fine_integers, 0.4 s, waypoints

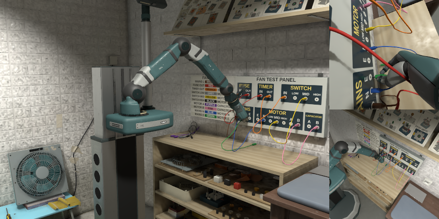R 263 654 165, -25 83 -49, 63 -24 -73, 1, tips 16 34 124, 16 56 126, 7 45 64. Base. Camera 1241 -838 457, -75 65 -14, 66 75 -1
26335,65392,16481,-19013,-8742,-1622,126,1583,3426,12405,1597,5629,12565,664,4476,6351,0,0,0

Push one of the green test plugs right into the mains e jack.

26406,65411,16492,-19063,-8802,-1577,0,1582,4086,12206,1722,4958,12297,662,4477,6366,-1,0,-1
